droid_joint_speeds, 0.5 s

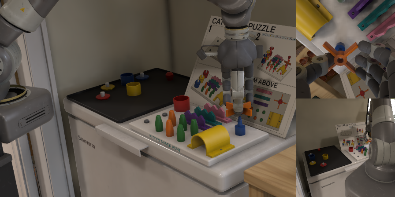R joints 54 39 -7 83 -14 69 -104, 384 -534 106, -1 1 -100, 92 40 0, 40, tips 0 -34 176, 30 32 178, 0 29 177, -30 33 178. Torso joints 743. Base. Camera -756 -1031 591, 77 53 -35, 54 -84 -9

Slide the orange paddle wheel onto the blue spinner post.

[0.01, 0.02, 0.00, -0.01, 0.01, -0.01, 0.00, 0.84, 0.000, 0.000, 0.000, 0.000, 0.000, 0.000, 0.000, 0.000, 0.000, 0.000, 0.000, 0.000, 0.000, 0.000, 0.000, 0.000]
